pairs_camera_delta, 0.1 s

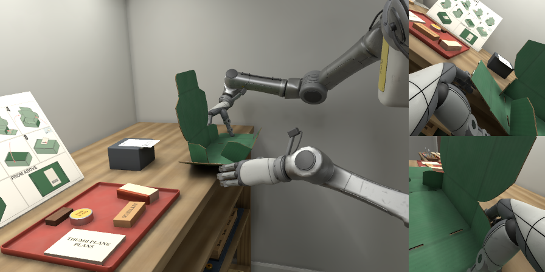R 60 -6 1364, 13 97 -20, -91 4 -42, 104, tips 8 -13 132, 25 109 136, 7 113 136, -11 113 131. L 99 95 956, -22 14 97, 96 -14 24, 86, tips 10 0 134, 25 -101 136, 7 -102 136, -12 -103 132. Base. Camera 1226, -4 -96 -26

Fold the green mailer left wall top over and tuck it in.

R: position x=+0 y=+15 z=+2 rotation rx=-2.3 ry=-2.6 rz=+3.2 grip=-12 thumb thumb_x=+3 thumb_y=+23 thumb_z=+5 index index_x=+0 index_y=-2 index_z=+1 middle middle_x=+0 middle_y=+0 middle_z=+0 ring ring_x=+0 ring_y=+0 ring_z=+0 | L: position x=-1 y=+1 z=+2 rotation rx=-0.2 ry=+0.0 rz=-0.1 thumb thumb_x=+0 thumb_y=+0 thumb_z=+0 index index_x=+0 index_y=+0 index_z=+0 middle middle_x=+0 middle_y=+0 middle_z=+0 ring ring_x=+0 ring_y=+0 ring_z=+0 | base forward=+0 left=+0 turn_left=+0.0
